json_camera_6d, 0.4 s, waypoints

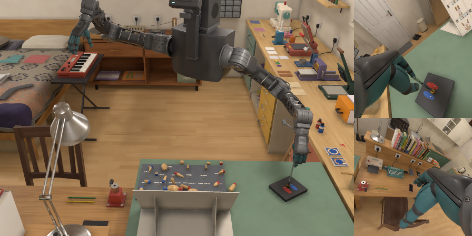R -481 -356 1690, 0 85 52, -52 45 -73, 96, tips 15 -12 123, 21 106 124, 4 106 125, -13 107 122. L 567 215 1583, -1 86 51, 15 -50 85, 8, tips 15 -30 124, 15 -63 125, 6 -44 74, -10 -40 66. Base. Camera 1186, 0 -85 -52
{"right": {"position": [-0.481, -0.356, 1.690], "rotation": [0.856, 0.267, -0.442, -0.516, 0.448, -0.730], "gripper": 0.096, "thumb": [0.015, -0.012, 0.123], "index": [0.021, 0.106, 0.124], "middle": [0.004, 0.106, 0.125], "ring": [-0.013, 0.107, 0.122]}, "left": {"position": [0.567, 0.215, 1.583], "rotation": [-0.989, -0.085, 0.124, 0.150, -0.500, 0.853], "gripper": 0.008, "thumb": [0.015, -0.030, 0.124], "index": [0.015, -0.063, 0.125], "middle": [0.006, -0.044, 0.074], "ring": [-0.010, -0.040, 0.066]}, "base": [0.000, 0.000, 0.000]}

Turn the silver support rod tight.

{"right": {"position": [-0.482, -0.356, 1.690], "rotation": [0.856, 0.267, -0.442, -0.517, 0.448, -0.730], "gripper": 0.096, "thumb": [0.015, -0.012, 0.123], "index": [0.021, 0.106, 0.124], "middle": [0.004, 0.106, 0.125], "ring": [-0.013, 0.107, 0.122]}, "left": {"position": [0.567, 0.215, 1.583], "rotation": [-0.988, -0.087, 0.128, 0.154, -0.501, 0.852], "gripper": 0.002, "thumb": [0.015, -0.034, 0.124], "index": [0.015, -0.058, 0.125], "middle": [0.006, -0.044, 0.073], "ring": [-0.010, -0.040, 0.066]}, "base": [0.000, 0.000, 0.001]}
